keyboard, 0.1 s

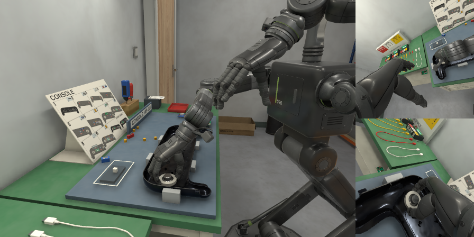R -29 394 571, -1 100 0, -94 -1 -34, 47, tips 14 15 124, 23 77 125, 7 78 125, -10 43 56, -22 41 51. L 147 114 462, 0 100 0, 99 0 13, 96, tips 15 12 123, 21 -106 124, 4 -106 125, -13 -107 122, -28 -104 102. Base. Camera 428, 0 32 95, 100 -1 0

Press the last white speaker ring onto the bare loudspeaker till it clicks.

R> r3 x15 L> a1
